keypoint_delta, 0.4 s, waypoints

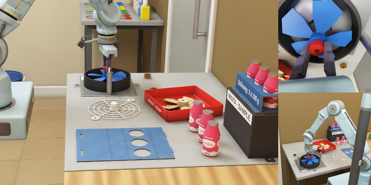R -104 498 1655, -1 100 0, -31 0 95, 29. Base. Camera 572, 1 34 94, 100 -4 0

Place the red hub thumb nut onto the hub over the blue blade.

R516502499459500509540501488
